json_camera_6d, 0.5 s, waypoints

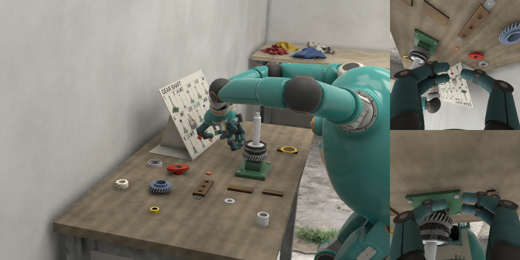R 166 70 2028, 27 94 21, 36 -30 88, 24, tips 0 -23 129, 12 19 130, -12 18 130. L 69 21 1722, -3 58 82, -98 15 -14, 18, tips 0 18 129, 12 -17 130, -12 -17 131. Camera 766, 3 -95 -32
{"right": {"position": [0.166, 0.070, 2.028], "rotation": [-0.895, 0.161, 0.417, 0.357, -0.303, 0.884], "gripper": 0.024, "thumb": [0.000, -0.023, 0.129], "index": [0.012, 0.019, 0.130], "middle": [-0.012, 0.018, 0.130]}, "left": {"position": [0.069, 0.021, 1.722], "rotation": [0.205, 0.802, -0.561, -0.978, 0.150, -0.143], "gripper": 0.018, "thumb": [0.000, 0.018, 0.129], "index": [0.012, -0.017, 0.130], "middle": [-0.012, -0.017, 0.131]}}

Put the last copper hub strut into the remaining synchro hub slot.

{"right": {"position": [0.051, 0.112, 1.917], "rotation": [-0.987, -0.004, 0.161, 0.156, -0.264, 0.952], "gripper": 0.021, "thumb": [0.000, -0.020, 0.129], "index": [0.012, 0.018, 0.130], "middle": [-0.012, 0.019, 0.130]}, "left": {"position": [0.069, 0.021, 1.723], "rotation": [0.205, 0.802, -0.561, -0.978, 0.150, -0.143], "gripper": 0.018, "thumb": [0.000, 0.019, 0.130], "index": [0.012, -0.017, 0.130], "middle": [-0.012, -0.017, 0.131]}}
